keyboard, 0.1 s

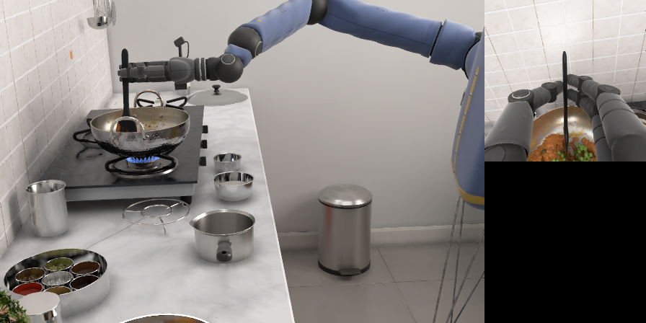R -310 321 1690, -100 1 -3, -2 19 98, 1, tips 0 -13 176, 15 9 177, -15 12 178. Base. Camera 658, -1 32 95, 100 4 0

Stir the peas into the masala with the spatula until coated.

> d16 s4 x1 middle 0 -1 0
